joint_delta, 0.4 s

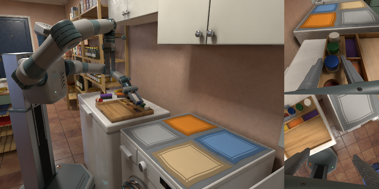R joints 123 28 -91 101 -58 99 -104, 513 -94 347, 0 0 -100, 0 -100 0, 128. L joints 75 61 -90 115 -119 27 19, 662 194 54, 57 -60 -57, -73 -69 0, 53. Torso joints 659. Base. Camera 771 -1190 505, -6 96 -27, 100 6 0

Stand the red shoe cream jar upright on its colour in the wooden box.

L521511505515527517492500 B500500500
